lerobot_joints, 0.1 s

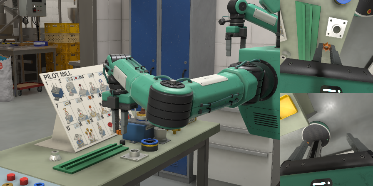R joints 123 60 -86 118 122 -110 64, 417 -283 304, 0 0 -100, 0 -100 0, 110. L joints 98 98 -88 125 95 -98 -52, 372 494 100, 0 -1 -100, -99 -17 0, 21. Torso joints 576. Camera -549 1366 440, 68 -71 -17, -72 -69 0
{"right_j1.pos": 123.2, "right_j2.pos": 60.1, "right_j3.pos": -85.7, "right_j4.pos": 118.1, "right_j5.pos": 121.7, "right_j6.pos": -110.0, "right_j7.pos": 64.4, "right_grip.pos": 100, "left_j1.pos": 97.9, "left_j2.pos": 97.6, "left_j3.pos": -87.9, "left_j4.pos": 125.4, "left_j5.pos": 95.1, "left_j6.pos": -98.3, "left_j7.pos": -52.2, "left_grip.pos": 19, "t1.pos": 576.3}

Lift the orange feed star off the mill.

{"right_j1.pos": 123.1, "right_j2.pos": 60.1, "right_j3.pos": -85.8, "right_j4.pos": 118.1, "right_j5.pos": 121.6, "right_j6.pos": -110.0, "right_j7.pos": 64.3, "right_grip.pos": 100, "left_j1.pos": 97.7, "left_j2.pos": 102.5, "left_j3.pos": -92.6, "left_j4.pos": 124.2, "left_j5.pos": 91.4, "left_j6.pos": -94.8, "left_j7.pos": -58.6, "left_grip.pos": 0, "t1.pos": 576.5}
